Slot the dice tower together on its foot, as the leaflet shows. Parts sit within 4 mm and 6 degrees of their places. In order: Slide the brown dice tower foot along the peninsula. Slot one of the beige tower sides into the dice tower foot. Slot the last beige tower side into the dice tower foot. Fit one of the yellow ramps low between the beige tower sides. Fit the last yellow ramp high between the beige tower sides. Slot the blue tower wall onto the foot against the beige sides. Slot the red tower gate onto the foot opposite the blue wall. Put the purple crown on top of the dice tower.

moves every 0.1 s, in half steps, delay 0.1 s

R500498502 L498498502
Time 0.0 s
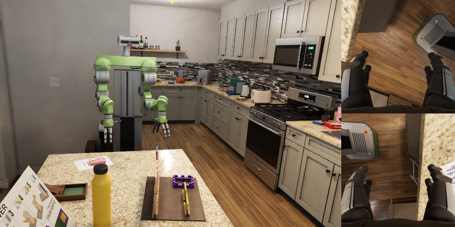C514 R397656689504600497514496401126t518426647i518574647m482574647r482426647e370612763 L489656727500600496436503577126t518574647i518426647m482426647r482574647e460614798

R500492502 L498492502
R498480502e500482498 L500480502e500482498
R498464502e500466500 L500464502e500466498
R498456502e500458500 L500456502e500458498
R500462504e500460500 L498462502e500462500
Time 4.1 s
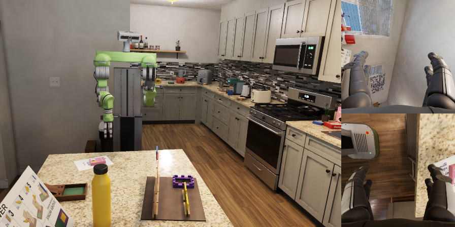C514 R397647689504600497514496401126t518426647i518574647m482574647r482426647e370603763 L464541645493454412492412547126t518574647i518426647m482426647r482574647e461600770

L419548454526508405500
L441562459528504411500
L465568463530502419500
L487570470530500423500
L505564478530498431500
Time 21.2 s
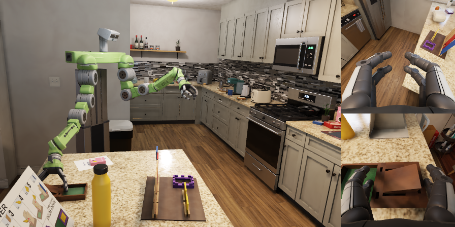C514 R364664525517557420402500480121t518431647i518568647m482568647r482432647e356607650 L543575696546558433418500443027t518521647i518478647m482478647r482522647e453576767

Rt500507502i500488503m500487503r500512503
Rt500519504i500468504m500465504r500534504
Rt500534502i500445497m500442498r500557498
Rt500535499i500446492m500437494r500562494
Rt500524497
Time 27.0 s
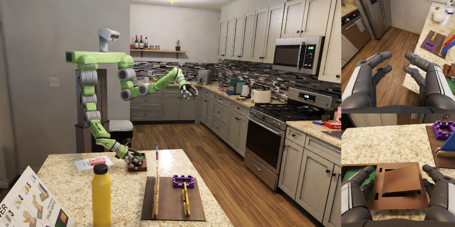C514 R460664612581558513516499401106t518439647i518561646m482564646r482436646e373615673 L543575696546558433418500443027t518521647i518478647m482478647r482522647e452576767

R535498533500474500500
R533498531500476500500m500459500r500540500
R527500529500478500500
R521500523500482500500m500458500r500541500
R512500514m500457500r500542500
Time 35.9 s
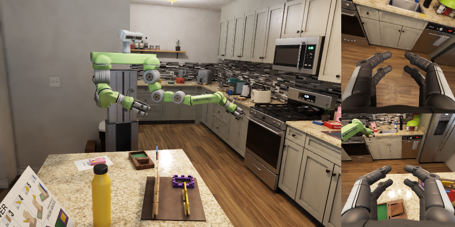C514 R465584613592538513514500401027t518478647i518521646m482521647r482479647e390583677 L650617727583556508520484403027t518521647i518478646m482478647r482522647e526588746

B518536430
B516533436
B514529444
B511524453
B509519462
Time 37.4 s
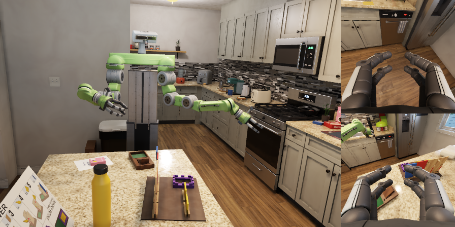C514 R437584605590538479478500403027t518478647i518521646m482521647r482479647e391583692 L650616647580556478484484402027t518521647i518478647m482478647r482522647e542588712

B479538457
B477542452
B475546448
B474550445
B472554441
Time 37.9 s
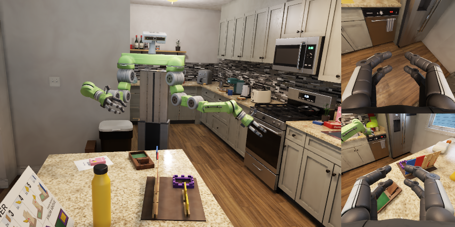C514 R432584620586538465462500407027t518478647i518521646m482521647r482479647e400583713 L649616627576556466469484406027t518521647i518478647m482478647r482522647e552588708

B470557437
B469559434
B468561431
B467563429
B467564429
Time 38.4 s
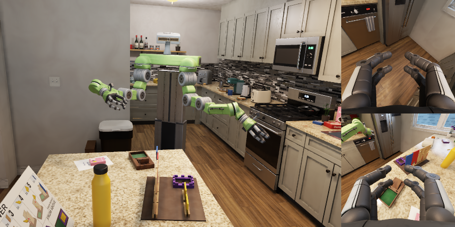C514 R429584642576538446442500419027t518478647i518521646m482521647r482479647e419583739 L642617598566556449448484416027t518521647i518478647m482478647r482522647e566588699

B466566428
B466566427
B466566427
B467565428
B467565429
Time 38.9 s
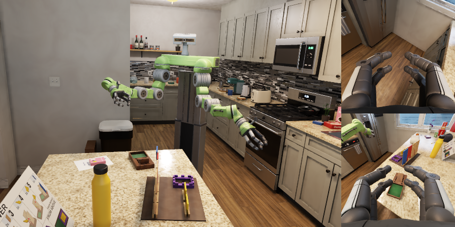C514 R431584666559538428423500436027t518478647i518521646m482521647r482479647e447583763 L625617569550556434428484432027t518521647i518478646m482478647r482522647e579588686

B467563430
B468561432
B470558435
B471555438
B472552442
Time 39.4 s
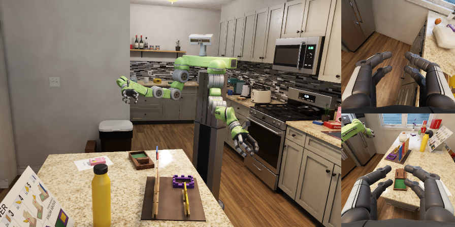C514 R440584689539538416409500458027t518478647i518521646m482521647r482479647e479583778 L603617546532556423413484452027t518521647i518478646m482478647r482522647e587588671

B474549445
B476546449
B478541454
B480536459
L500496504 B482532464
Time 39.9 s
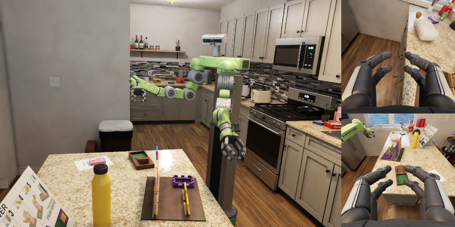C514 R450584704522538410403500476027t518478647i518521646m482521647r482479647e505583784 L582617532517556419406484470027t518521647i518478646m482478647r482522647e591588658

B484527469
B487522475
B491516481
B494511487
B496506493
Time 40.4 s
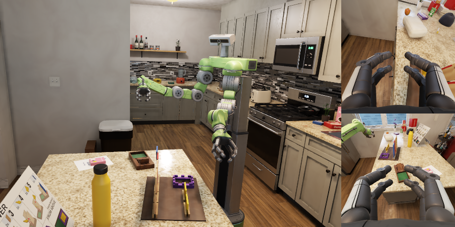C514 R456584711512538408401500487027t518478647i518521646m482521647r482479647e520583786 L570617527508556417403484480027t518521647i518478646m482478647r482522647e592588651

hold
hold
hold
hold
hold
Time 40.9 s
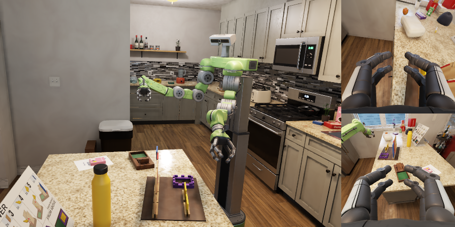C514 R456584712511538408401500488027t518478647i518521646m482521647r482479647e522583786 L568617526507556417403484482027t518521647i518478646m482478647r482522647e592588650

hold
Re500490500 L504482502e498484498
L502466502
L502458504
L504466504
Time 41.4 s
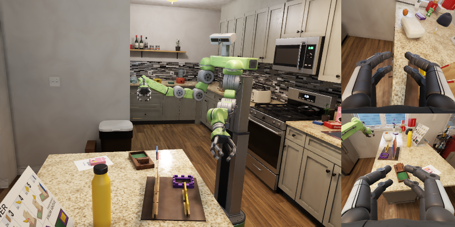C514 R457583712511538408401500488027t518478647i518521646m482521647r482479647e522582786 L569613526507556417403484482027t518521647i518478647m482478647r482522647e592586650

L504474502
L502490502
hold
hold
hold
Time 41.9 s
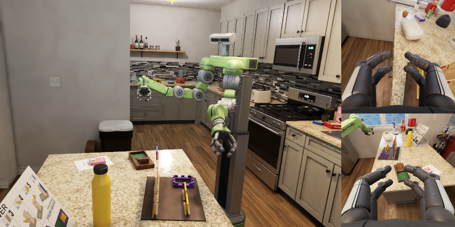C514 R457584712511538408401500488027t518478647i518521646m482521647r482479647e522582786 L569609526507556417403484481027t518521647i518478646m482478647r482522647e592584650

hold
L502496506
L502494506
hold
hold
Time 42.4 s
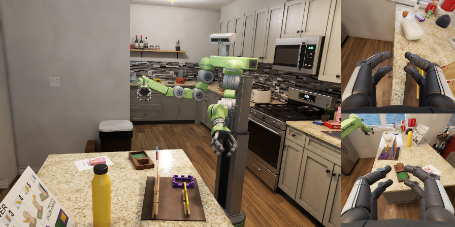C514 R457584712511538408401500488027t518478647i518521646m482521647r482479647e522582786 L569609526507556417403484482027t518521647i518478646m482478647r482522647e592584650

hold
B500502498
B500509490
B500520480
B500531469
B500541460
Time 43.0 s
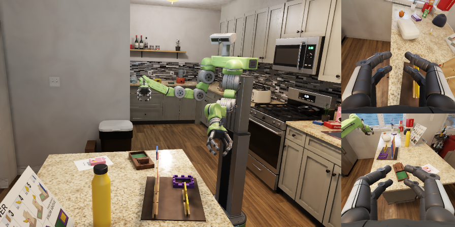C514 R456584715508537408400500492027t518478647i518521646m482521647r482479647e524582785 L561608525504555417402484485027t518521647i518478647m482478647r482522647e591584647

B501548453
B502553448
B502555445
B502556444
B501554445
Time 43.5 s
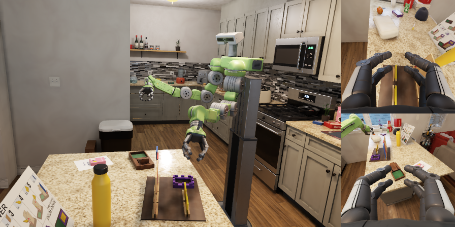C514 R459584717491538408400500510027t518478647i518521646m482521647r482479647e537582776 L528609511489556418401484503027t518521647i518478646m482478647r482522647e579584629

B501550448
B501544455
B501537463
B500528472
B500517482
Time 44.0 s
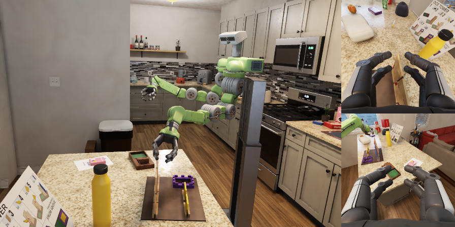C514 R461584721476538411403500526027t518478647i518521646m482521647r482479647e548582766 L495609506475556421403484519027t518521647i518478646m482478647r482522647e564584614

hold
hold
hold
hold
hold
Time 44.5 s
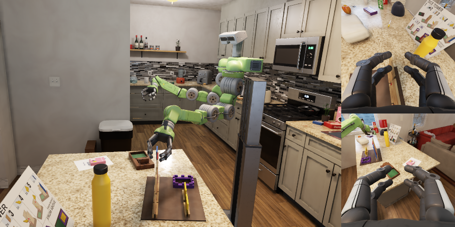C514 R461584723474537411404500528027t518478647i518521646m482521647r482479647e550582764 L490608508474555421404484521027t518521647i518478647m482478647r482522647e561584612

hold
hold
hold
hold
hold
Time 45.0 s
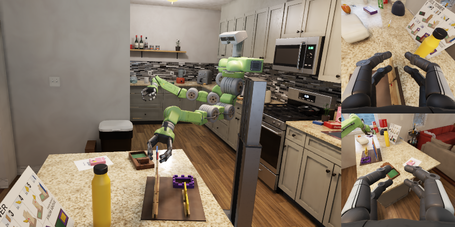C514 R461584721474538411404500528027t518478647i518521646m482521647r482479647e550582763 L491609506474556421404484521027t518521647i518478646m482478647r482522647e561584611

L504498504
L504514500
L504530496
L504536496
L506532498
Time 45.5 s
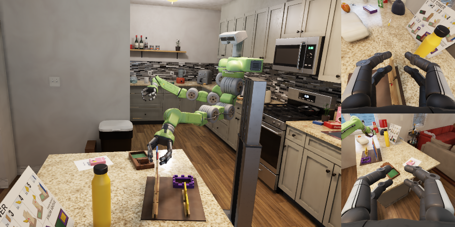C514 R461584722474538411404500528027t518478647i518521646m482521647r482479647e550582764 L491614506474556421404484521027t518521647i518478647m482478647r482522647e561586611

L506518500
hold
L502496504498500502500
hold
hold
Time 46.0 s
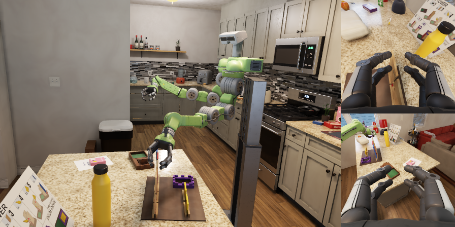C514 R461584722474538411404500528027t518478647i518521646m482521647r482479647e550582764 L491617506473555421404484521027t518521647i518478646m482478647r482522647e561587611

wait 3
L504496502
hold
hold
L504498502
hold
hold
L504516496t500497500i500503500m500503500r500497500
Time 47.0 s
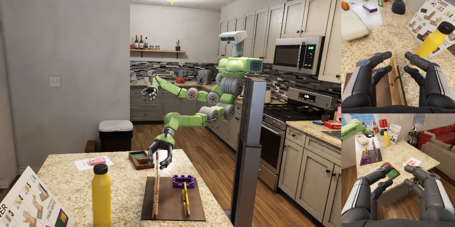C514 R461584722474538411404500528027t518478647i518521646m482521647r482479647e550582764 L491617506473555421404484521027t518521647i518478647m482478647r482522647e561587611

L506536490t500498499i500503499m500503499r500497499
L506550488502500498500t500494499i500508498m500508498r500492498
L502548488t500499500i500500501m500500501r500500501
L502538490500500500500t500497499i500504499m500504499r500496499
L502526496t500501501i500499501m500499501r500501501
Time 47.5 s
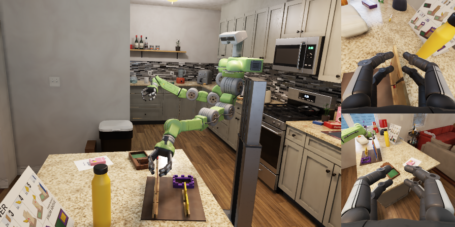C514 R461584722474538411404500528027t518478647i518521646m482521647r482479647e550582764 L492626503474556422403485521018t518517646i518483645m482483645r482517645e561589609

L502510500t500498500i500504499m500504499r500496499
L504500502t500501501i500499501m500499501r500501501
hold
hold
Lt500497500i500502500m500502500r500498500
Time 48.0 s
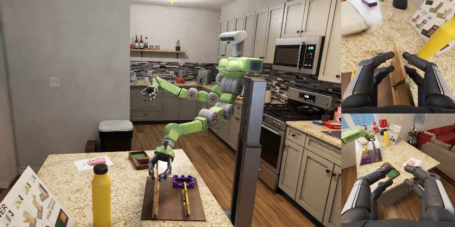C514 R461584722474538411404500528027t518478647i518521646m482521647r482479647e550582764 L492630502474556421404484521019t518517647i518483647m482483647r482517647e561590608

L502498502t500495500i500505500m500505500r500495500
Lt500495500
Lt500495500i500505500m500505500r500495500
Lt500495500i500505500m500505500r500495500
Lt500495500i500505500m500505500r500495500
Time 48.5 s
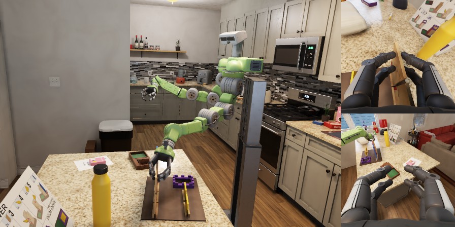C514 R461584722474538411404500528027t518478647i518521646m482521647r482479647e550582764 L492630502474556421404485521008t518511647i518488647m482488647r482512647e561590608

Lt500495500i500505500m500505500r500495500
Lt500499499i500502499m500502499r500498499
Lt500495497i500508496m500508496r500493496
Lt500491495i500514493m500513493r500488493
Lt500489495i500515493m500515493r500485493
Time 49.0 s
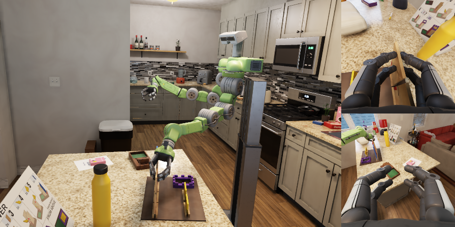C514 R461584722474538411404500528027t518478647i518521646m482521647r482479647e550582764 L492630502474556421403485521003t518509647i518490647m482490647r482509646e561590608

Lr500486494
L502494504
L502486504
L502476502
L504470502
L504468502
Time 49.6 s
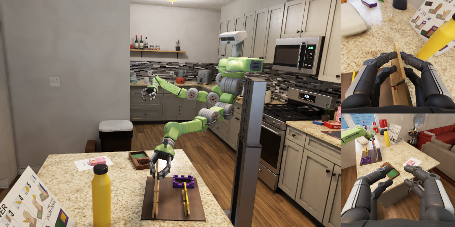C514 R461584722474538411404500528027t518478647i518521646m482521647r482479647e550582764 L492627502474556421403485521002t518509646i518491646m482491646r482509646e561590608

L502468502
L502468502
L502470502
L504474504
L504482502
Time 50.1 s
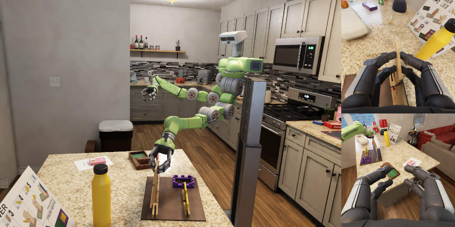C514 R461584722474538411404500528027t518478647i518521646m482521647r482479647e550582764 L492620502474556421404485521001t518508646i518491646m482491646r482508646e561587608

hold
hold
hold
L502496504t500483490i500526485m500526485r500476486
L502496504498500502500t500472482i500540471m500540471r500462473
Lt500468478i500545464m500545464r500458466
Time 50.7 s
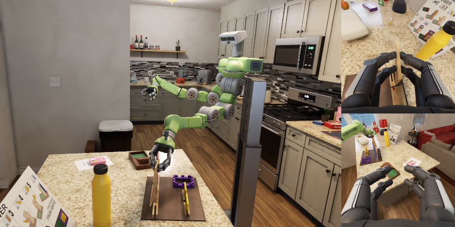C514 R461584722474538411404500528027t518478647i518521646m482521647r482479647e550582764 L492619502474556421404484521000t518507645i518491646m482491646r482507645e561587609

Li500545464r500458467
hold
hold
L490492502498508500500
L474488501498518498500
L460482501496528498500
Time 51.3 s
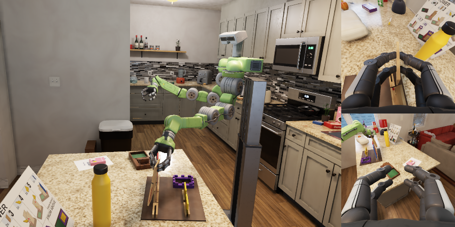C514 R461584722474538411404500528027t518478647i518521646m482521647r482479647e550582764 L491618502472555421404484523000t518506645i518492646m482492646r482507645e561587608

L450480501494534498500
L448478503494538498500
L450476507494540498500
L454476511494540498500
R504498502 L458478517494540498500
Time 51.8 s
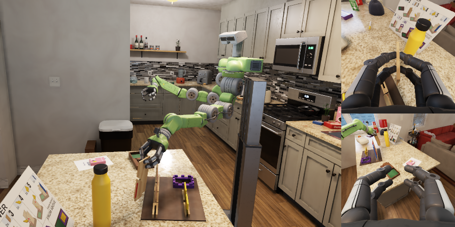C514 R461584722474538411404500528027t518478647i518521646m482521647r482479647e550582764 L477614502451553430415489551000t518506645i518492646m482492646r482507645e559582604

L463478523496542498500
L467478527496542498500
L473476529496540500500
L477480535496540500500
L481480542496542500500
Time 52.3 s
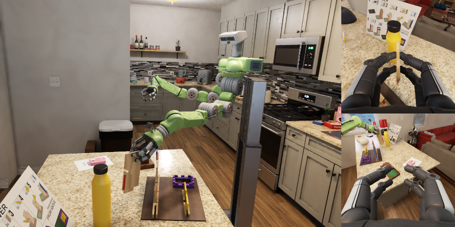C514 R461584722474538411404500528027t518478647i518521646m482521647r482479647e550582764 L465609509429551452441493580000t518506645i518492646m482492646r482507645e559579599

L487482546496542498500
L493480550498542498500
L497480554498542500500
L500482560498540500500
L504484564498540500500
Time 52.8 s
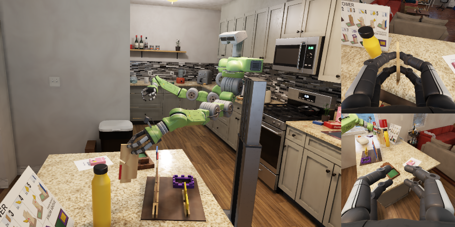C514 R461584722474538411404500528027t518478647i518521646m482521647r482479647e550582764 L462605520418551476470496595000t518506645i518492646m482492646r482507645e560578597

L510484570498542500500
L514486572500542500500
L516484574500542498500
L516486576500542498500
L516488578500542498500
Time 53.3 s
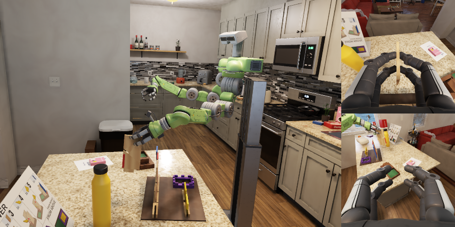C514 R461584722474538411404500528027t518478647i518521646m482521647r482479647e550582764 L463601538414551505505499600000t518506645i518492646m482492646r482507645e562577598

L516490580500542498500
L514492584498542498500t500470479i500545463m500544464r500459469
L514498588498542498500
L514502594500542498500
Re496496500 L516508596500542498500e486512516
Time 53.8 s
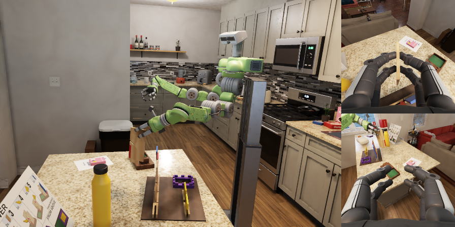C514 R461584722474538411404500528027t518478647i518521646m482521647r482479647e550582764 L467600562423552537544501590000t518506645i518492646m482492646r482507645e561575600

L513514600500542498500e483516522
L513518604498542496500e483512524
L511522608498542496500
L513528610498542496500
L511530612498542496500
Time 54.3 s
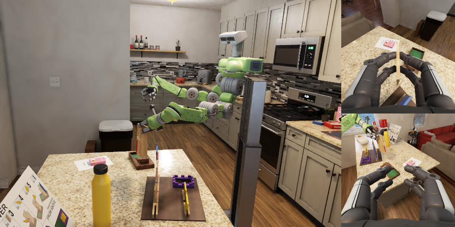C514 R461584722474538411404500528027t518478647i518521646m482521647r482479647e550581763 L469603585440554559570501571000t518506645i518492646m482492646r482507645e559579606

L511532614498540496500
L511534614498540496500
L511534608498538496500
L510538586500532496500
L508544562500522496500
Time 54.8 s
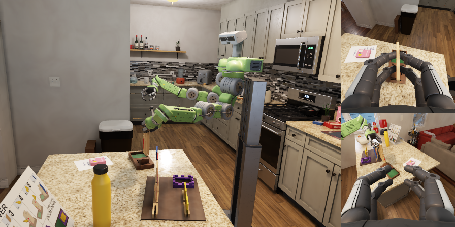C514 R461584722474538411404500528027t518478647i518521646m482521647r482479647e550581763 L472612614465557574591501542000t518506645i518492646m482492646r482507645e555581616

L505544532500512498500
L506540512
L504522502
L504506500
hold
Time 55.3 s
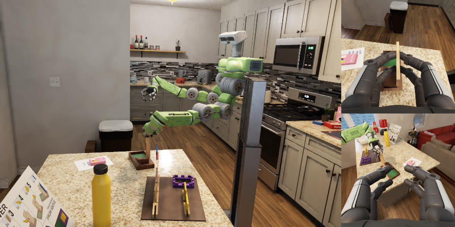C514 R461584722474538411404500528027t518478647i518521646m482521647r482479647e551581763 L473622622474557578595499532000t518506645i518492646m482492646r482507645e553584618

L504498502
hold
hold
hold
L504502502498498502500
L508506502
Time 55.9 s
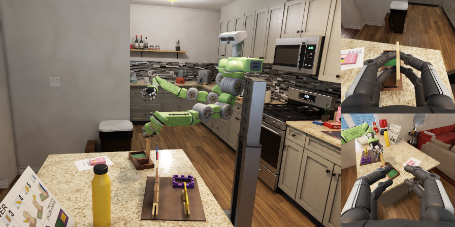C514 R461584722474538411404500528027t518478647i518521646m482521647r482479647e550581763 L473622622474557578595499533000t518506645i518492646m482492646r482507645e553584618

L508510502
L504508502t500470480i500545462m500544463
L502510502
L502510502
L504512502
